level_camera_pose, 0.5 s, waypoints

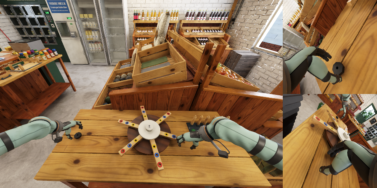R 221 522 253, 0 100 0, -95 0 32, 42, tips 13 12 105, 17 67 106, 4 67 105. L -383 549 344, 0 100 0, -33 0 -94, 58, tips 13 -4 104, 18 -74 106, 4 -74 105. Base. Head 1 32. Camera 1412, 0 61 79, 100 0 0
R555630313500600500405500532042t500500500i500500500m500500500 L404637336500600500467500406058t500500500i500500500m500500500 B500500500 E500500

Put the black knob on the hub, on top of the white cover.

Rm500499500 L405641336500600500467500406049t500494500i500504500m500505500
